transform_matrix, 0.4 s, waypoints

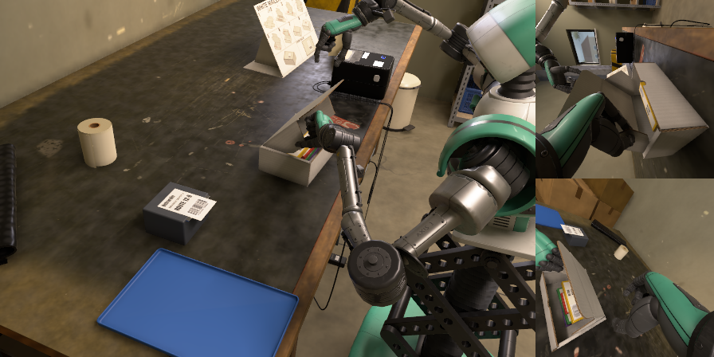R 537 -146 279, 16 13 -98, 75 63 21, 30, tips 15 16 125, 15 78 126, 6 43 74, -10 40 66, -22 39 59. L 503 57 127, 80 -12 -59, 0 98 -20, 2, tips 14 -25 124, 19 -38 121, 6 -45 62, -10 -43 56, -22 -42 51. Base. Camera 117 1039 748, 36 -73 -59, -88 -48 5
right matrix: -0.640 0.751 0.160 0.537 0.768 0.626 0.133 -0.146 0.000 0.209 -0.978 0.279; gripper: 0.030; thumb: 0.015 0.016 0.125; index: 0.015 0.078 0.126; middle: 0.006 0.043 0.074; ring: -0.010 0.040 0.066; little: -0.022 0.039 0.059
left matrix: -0.607 0.004 0.795 0.503 -0.157 0.980 -0.125 0.057 -0.779 -0.200 -0.594 0.127; gripper: 0.002; thumb: 0.014 -0.025 0.124; index: 0.019 -0.038 0.121; middle: 0.006 -0.045 0.062; ring: -0.010 -0.043 0.056; little: -0.022 -0.042 0.051
base: 0.000 0.000 0.000

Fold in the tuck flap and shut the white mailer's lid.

right matrix: -0.376 0.890 0.257 0.536 0.927 0.362 0.103 -0.082 -0.001 0.277 -0.961 0.277; index: 0.015 0.077 0.126; ring: -0.010 0.040 0.065; little: -0.021 0.039 0.060
left matrix: -0.608 0.006 0.794 0.503 -0.157 0.979 -0.127 0.057 -0.778 -0.202 -0.594 0.127; gripper: 0.000; thumb: 0.018 -0.040 0.120; index: 0.022 -0.026 0.114; ring: -0.011 -0.043 0.056; little: -0.021 -0.041 0.051
